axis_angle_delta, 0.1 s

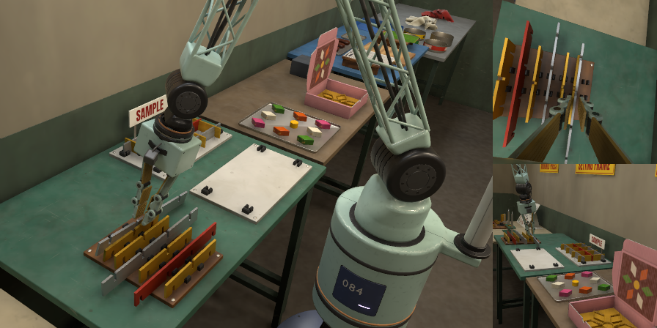R 390 -510 901, 14 -22 -97, 0 -98 22, 18. Base. Camera 1095 109 1635, -76 -39 -52, -51 85 12

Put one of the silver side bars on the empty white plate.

position: 0.0 0.0 0.0; gripper: 0.0
